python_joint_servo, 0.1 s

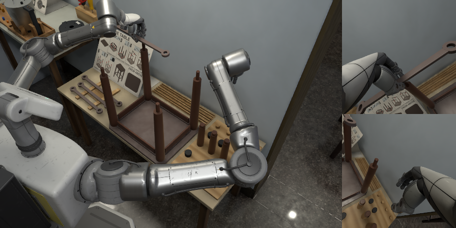R joints 65 81 -40 106 82 -76 30, 665 -400 420, 0 0 -100, 98 20 0, 52, tips 13 16 134, 25 85 135, 7 85 135, -11 85 132. L joints 85 42 -53 91 58 -76 46, 785 69 447, 17 -5 -98, -93 31 -18, 12, tips 16 -33 134, 26 -62 135, 6 -62 135, -12 -62 131. Torso joints 512. Base. Camera -223 -573 1218, 61 29 -74, 43 -90 0
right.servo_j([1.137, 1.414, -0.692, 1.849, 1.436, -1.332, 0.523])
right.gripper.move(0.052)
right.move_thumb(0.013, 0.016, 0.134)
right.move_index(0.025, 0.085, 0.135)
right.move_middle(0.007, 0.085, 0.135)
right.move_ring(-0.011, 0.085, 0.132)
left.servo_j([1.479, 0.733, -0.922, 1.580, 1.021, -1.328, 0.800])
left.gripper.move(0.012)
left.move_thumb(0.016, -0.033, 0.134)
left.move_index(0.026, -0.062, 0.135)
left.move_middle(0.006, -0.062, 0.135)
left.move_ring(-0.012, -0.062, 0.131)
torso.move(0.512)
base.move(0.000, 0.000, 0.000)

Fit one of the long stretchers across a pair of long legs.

right.servo_j([1.136, 1.414, -0.692, 1.849, 1.436, -1.330, 0.524])
right.move_index(0.025, 0.084, 0.135)
right.move_middle(0.006, 0.086, 0.135)
right.move_ring(-0.011, 0.085, 0.131)
left.servo_j([1.514, 0.617, -0.968, 1.550, 0.942, -1.332, 0.894])
left.gripper.move(0.000)
left.move_thumb(0.019, -0.059, 0.124)
left.move_index(0.023, -0.048, 0.130)
left.move_middle(0.006, -0.055, 0.132)
left.move_ring(-0.011, -0.059, 0.130)
